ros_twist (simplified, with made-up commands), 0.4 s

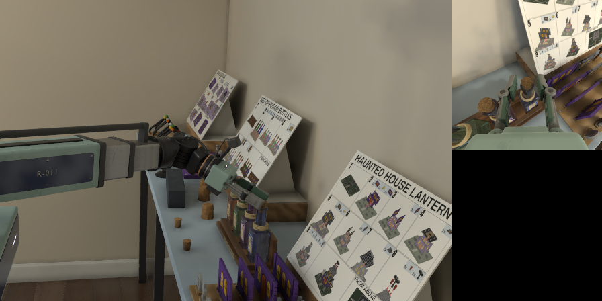R 697 255 983, 79 -45 -42, -50 -87 0, 37. Base. Camera 315 -989 1429, 22 94 -25, 98 -21 5

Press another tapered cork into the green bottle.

twist: {linear: {x: -0.028, y: 0.019, z: 0.025}, angular: {x: 0.03, y: 0.07, z: 0.02}}
gripper: {position: 0.037}
cmd_vel: {linear: {x: 0.000, y: 0.000}, angular: {z: 0.000}}
